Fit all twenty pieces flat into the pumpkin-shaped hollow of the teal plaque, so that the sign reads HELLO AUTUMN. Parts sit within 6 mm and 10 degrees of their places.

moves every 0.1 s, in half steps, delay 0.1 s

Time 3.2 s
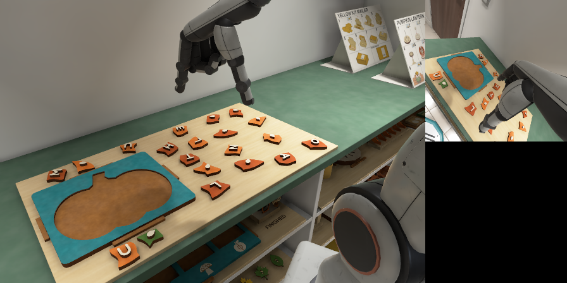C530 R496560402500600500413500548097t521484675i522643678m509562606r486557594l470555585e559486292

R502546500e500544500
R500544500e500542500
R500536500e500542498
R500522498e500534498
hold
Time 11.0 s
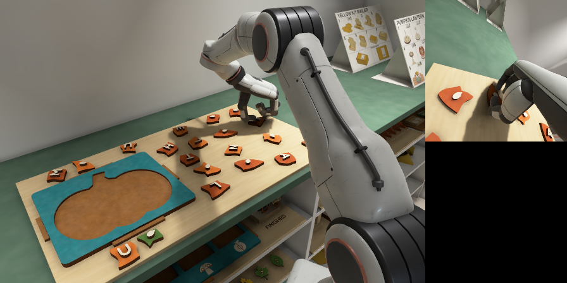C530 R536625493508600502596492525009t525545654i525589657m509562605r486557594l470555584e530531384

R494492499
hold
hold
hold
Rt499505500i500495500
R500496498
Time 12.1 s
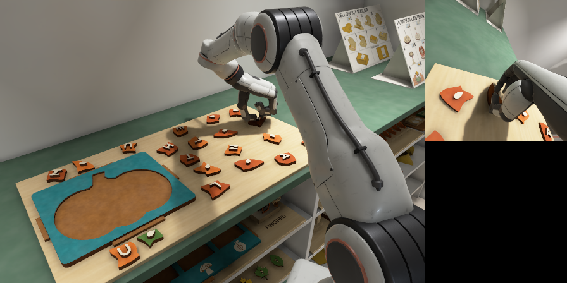C530 R535624493509600502596491525000t524551655i526580657m509562605r486557594l470555584e530532384

Rt500504500i501494500
Rt500500499i500498498
Rt501503498i501496497m500500498r500500498l500500498
R500492498m500500495r500500496l500500496
R500480498t501505498i501495498r500500496l501500496
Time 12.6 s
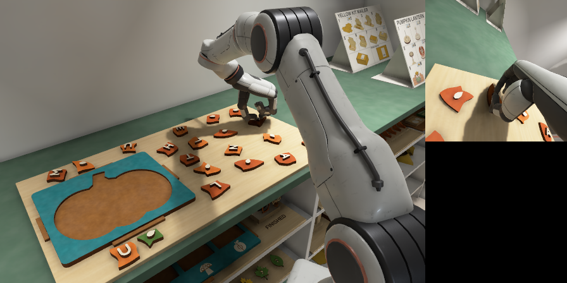C530 R535623493509600502596491525000t524551655i526578657m509562603r486557592l470555582e530532384

R497464493500498500500m500500495r500500496l501501496
R493450486500494500500t500503499i500497499m500500496r500500496l501501496
R479448471500482500500m500500496r500501496
R459460451500464500500t501504498m500501496l500501498
R441472431500450500500i501497498r500502498
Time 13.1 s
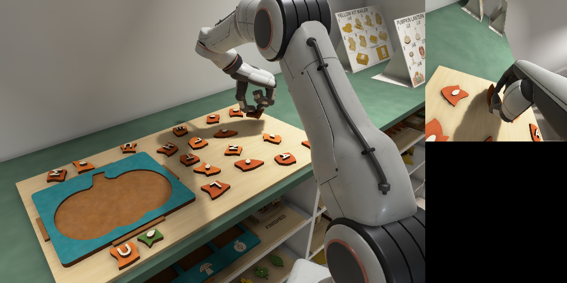C530 R531613488509600503592491539000t524551655i526578657m509562596r486558585l470557577e530520375

R429486416500442500500t501505498i501496498m500501498r500502498l500501498
R424496411500438500500m500501497r499501497l500501498
R419500406498436502500t501506497i501495497m500501497r499501497l500501497
R416500401495434505500i501494497m500500497r500501497l500501498
R416500401488432508500t501507497m500500498l500501498
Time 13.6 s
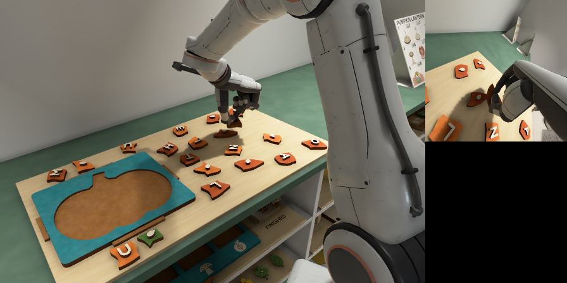C530 R509611464506600506554492584000t524551655i526578657m509564591r486560581l469559573e535502347

R415500405482434509500m500500498r500502498
R418498412478438508500
R421498416474440507500
R420498414476438505500
R415498407483436505500
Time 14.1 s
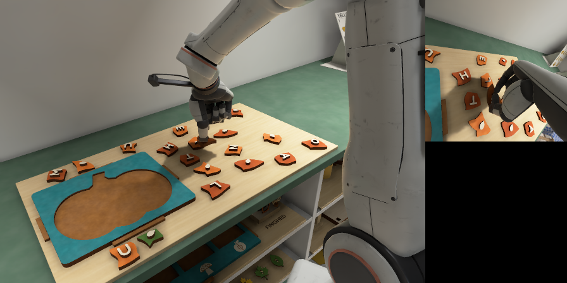C530 R489611441502600492503508600000t524552655i526578657m509564589r486561580l469559572e540497335

R412498402489436502500
R412498400494436501500
R413500398495436503500
R414500394495436503500
R417498395495438503500
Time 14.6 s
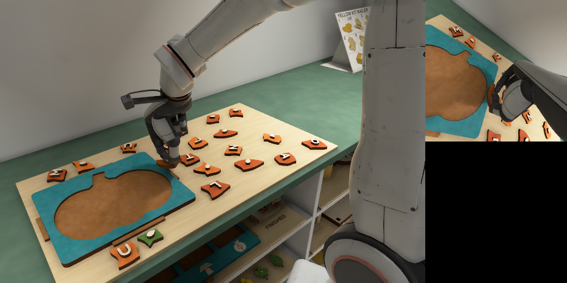C530 R463611410511599491441514579000t524552655i526578657m509564589r486561580l469559572e542495325

R417498395495438503500
R420500394495438503500
R424500394495440505500
R435498407499448514500
R450498424501458523500
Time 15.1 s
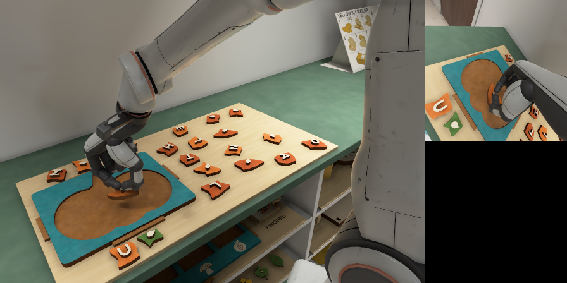C530 R444612385513599497409513540000t524552655i526578657m509564589r486561580l469559572e541495323

R465502440501466525500
R473506454501474525500
R477510463499478522500
R480516467499482516500
R481520474498484512500
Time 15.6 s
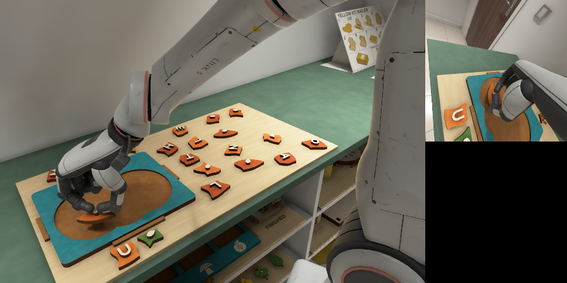C530 R435614371495600503401494513000t524552655i526578657m509564589r486561580l469559572e544495321

R487518485
R495512495
Rt501506497i501495497
R500500500t501504498i501497498m500500501
Rt500503498i500497498m500500503r500499502l501499502
